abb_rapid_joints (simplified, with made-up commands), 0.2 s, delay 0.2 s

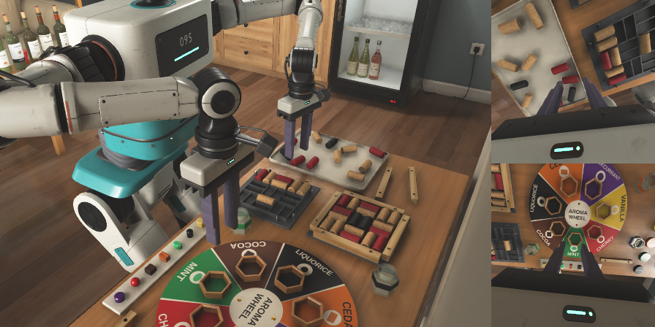R joints 120 64 -116 116 -78 86 -122, 400 -300 167, 0 0 -100, -17 -99 0, 40. L joints 98 48 -111 123 -94 74 54, 364 185 56, 0 0 -100, -35 -94 1, 52. Torso joints 290. Base. Camera 688 -773 668, -38 75 -55, 89 45 -1
T_ROB_R: MoveAbsJ [119.8,63.8,-115.6,115.7,-78.0,86.0,-121.7], v10, fine, tool0;
T_ROB_R: g_MoveTo 39.5;
T_ROB_L: MoveAbsJ [98.0,48.1,-111.4,123.4,-93.9,74.0,54.4], v10, fine, tool0;
T_ROB_L: g_MoveTo 52.2;
Set_torso [289.9];
Set_base [0.0,0.0,0.0];

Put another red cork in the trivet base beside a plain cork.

T_ROB_L: MoveAbsJ [97.9,48.8,-111.6,122.8,-94.2,74.1,52.4], v20, fine, tool0;
Set_base [0.0,-0.1,0.0];
